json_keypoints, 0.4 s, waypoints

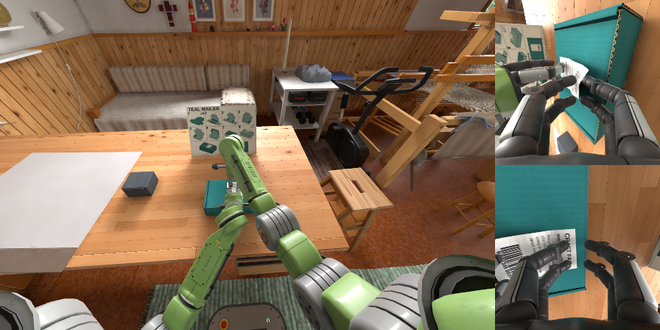R 633 20 949, 20 1 -98, 98 0 20, 22, tips 18 -20 147, 18 18 146, -18 18 147, -18 -19 147. L 528 23 962, 77 0 -64, -64 0 -77, 7, tips 18 14 146, 18 -9 145, -18 -9 144, -18 13 146. Base. Head -4 45. Camera 112 -5 1570, 71 -5 -71, -7 -100 0
{"right": {"points": [608.9, 19.5, 1066.4, 613.0, 20.2, 944.6, 653.9, 20.1, 953.2], "thumb": [18.2, -19.8, 146.7], "index": [18.4, 18.0, 146.3], "middle": [-18.4, 17.7, 146.5], "ring": [-18.4, -19.2, 146.9]}, "left": {"points": [435.5, 22.8, 1038.3, 519.1, 22.6, 951.1, 536.5, 22.5, 972.1], "thumb": [18.2, 13.8, 145.7], "index": [18.4, -9.4, 144.6], "middle": [-18.4, -9.5, 144.4], "ring": [-18.4, 12.6, 146.0]}, "base": [0.0, 0.0, 0.000], "head": [-0.069, 0.785]}

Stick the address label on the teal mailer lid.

{"right": {"points": [608.1, 18.8, 1051.7, 609.5, 18.7, 929.4, 655.9, 18.6, 939.1], "thumb": [19.2, -24.8, 149.7], "index": [18.4, 18.2, 146.4], "middle": [-18.4, 17.9, 146.4], "ring": [-18.4, -22.5, 148.7]}, "left": {"points": [433.0, 22.8, 1040.0, 515.7, 22.4, 952.0, 534.0, 22.4, 973.8], "thumb": [18.3, 13.8, 146.0], "index": [18.4, -10.7, 145.5], "middle": [-18.4, -11.0, 145.9], "ring": [-18.4, 11.9, 146.2]}, "base": [-0.2, 0.0, 0.000]}
